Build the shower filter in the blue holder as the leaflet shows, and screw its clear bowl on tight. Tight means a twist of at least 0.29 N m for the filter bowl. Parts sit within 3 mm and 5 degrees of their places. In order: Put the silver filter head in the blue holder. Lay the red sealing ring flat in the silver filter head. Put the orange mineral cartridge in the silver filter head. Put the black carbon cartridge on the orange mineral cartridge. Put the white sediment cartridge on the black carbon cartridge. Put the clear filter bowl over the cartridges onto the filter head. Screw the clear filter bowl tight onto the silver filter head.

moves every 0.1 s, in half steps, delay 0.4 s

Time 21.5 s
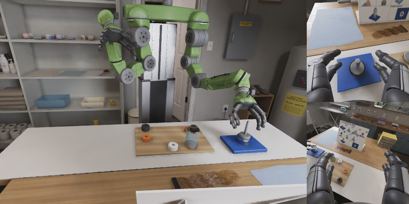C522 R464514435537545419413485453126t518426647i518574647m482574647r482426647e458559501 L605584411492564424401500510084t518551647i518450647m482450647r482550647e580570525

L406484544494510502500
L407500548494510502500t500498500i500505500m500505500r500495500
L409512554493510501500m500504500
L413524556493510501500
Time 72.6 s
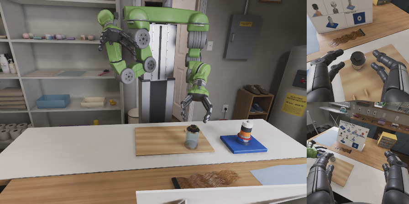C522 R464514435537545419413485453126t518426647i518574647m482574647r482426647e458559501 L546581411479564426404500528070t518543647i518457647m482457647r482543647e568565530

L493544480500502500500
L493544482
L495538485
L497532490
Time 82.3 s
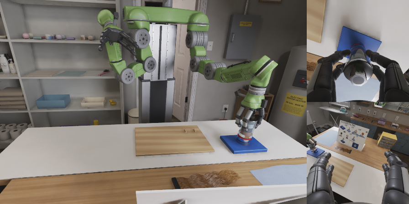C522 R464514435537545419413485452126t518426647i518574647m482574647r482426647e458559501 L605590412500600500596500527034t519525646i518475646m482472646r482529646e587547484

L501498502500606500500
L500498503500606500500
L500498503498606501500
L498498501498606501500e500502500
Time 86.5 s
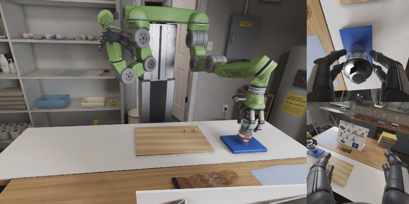C522 R464514435537545419413485453126t518426647i518574647m482574647r482426647e458559501 L605590412501600500473500596054t518535647i518465647m482465646r482535646e586537487

L500498503500394500500t500497500i500503500m500502500r500497500e502496499
L500498503500396500500i500504499m500503500e502502496
L500500503500402500500t500493499i500510498m500510499r500490499
Re500500500 L500498503500438500500t500496500i500504500m500504500r500496500e502500499
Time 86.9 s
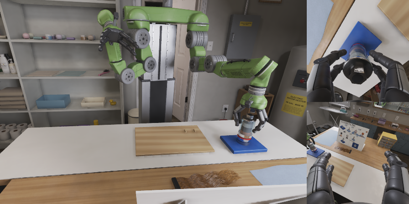C522 R464514435537545419413485452126t518426647i518574647m482574647r482426647e458559501 L605590412501600500419501558054t518535647i518465647m482465646r482535646e586536487

L500496503500484500500t500495500i500504500m500504500r500495500
L500498503500544500500t500499500
L500498503500588500500t500494498i500511498m500511498r500489498
L500498503500610500500t500489497i500518495m500518495r500483495
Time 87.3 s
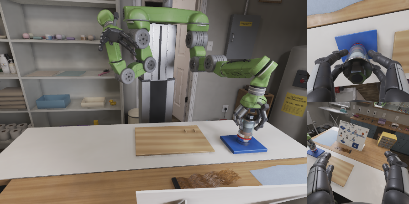C522 R464514435537545419413485452126t518426647i518574647m482574647r482426647e458559501 L605590412500600500400500498042t518530646i518471646m482470646r482529646e586536486

L500500503500614500500t500487496i500521494m500520494r500481494
L500498503500616500500m500518495
L500498503501614502500i500519494
L500498503501616502500
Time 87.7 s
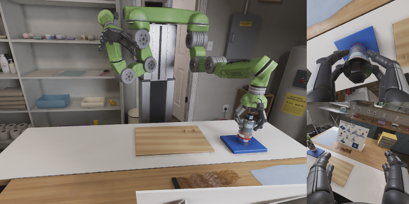C522 R464514435537545419413485452126t518426647i518574647m482574647r482426647e458559501 L605590412501600500417500556038t518527646i518473646m482473646r482527646e586538486

L500498503500614500500
L500498503498614501500
L500498503500614500500
L500498503500614500500
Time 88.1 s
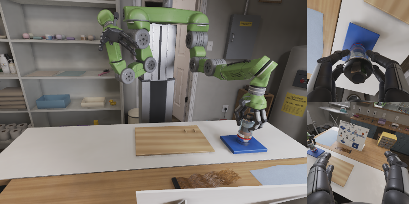C522 R464514435537545419413485452126t518426647i518574647m482574647r482426647e458559501 L605590412500600500475500597037t519527646i518473646m482473646r482527646e586542486

L500498503500614500500
L500498503500614500500
L500498503500614500500
L500498503500614500500
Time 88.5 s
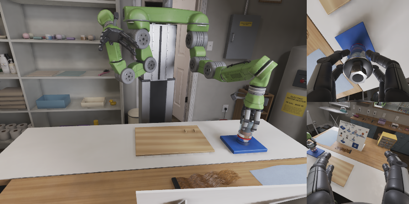C522 R464514435537545419413485453126t518426647i518574647m482574647r482426647e458559501 L605591412500600500555500584037t519527646i518473646m482473646r482527646e586545485

L500498503500616500500
L500498503500614500500
L500498503500614500500
L500498503500614500500
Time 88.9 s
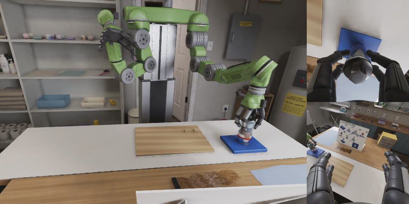C522 R464514435537545419413485452126t518426647i518574647m482574647r482426647e458559501 L605591412500600499599500516037t519527646i518473646m482473646r482527646e587548485

L500498503500614500500
L500498503500614500500e500498497
Re496502495 L500498503500614500500e500492500
L500498503500614500500
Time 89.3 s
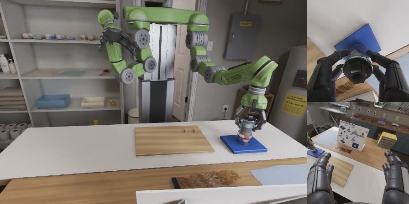C522 R464514435537545419413485452126t518426647i518574647m482574647r482426647e458559501 L605591412500600500579500438037t519527646i518473646m482473646r482527646e587551484

L500498503500614500500
L500498503500614500500
L500498503500606500500t500492498i500514496m500513497r500486496
L500498503500568500500t500497499i500505499m500504499r500495499
